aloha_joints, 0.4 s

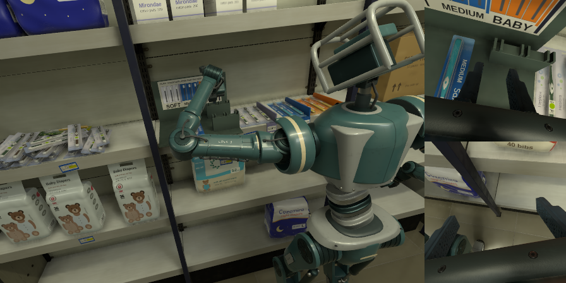R joints -55 17 28 123 63 -45 131, 223 -356 791, 60 23 -77, 35 -94 0, 110. L joints 124 81 -89 115 -96 82 34, 467 383 1264, 71 0 -71, 0 -100 0, 34. Torso joints 449. Base. Camera -506 533 1595, 87 -13 -48, -20 -98 -9
[2.168, 1.414, -1.561, 2.003, -1.673, 1.427, 0.592, 0.31, -0.959, 0.302, 0.481, 2.141, 1.105, -0.779, 2.288, 1.00, 0.449, 0.000, 0.000, 0.000]

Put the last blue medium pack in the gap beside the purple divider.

[2.148, 1.540, -1.514, 1.866, -1.627, 1.433, 0.326, 0.31, -0.958, 0.302, 0.481, 2.140, 1.105, -0.779, 2.289, 1.00, 0.449, 0.000, 0.000, 0.000]
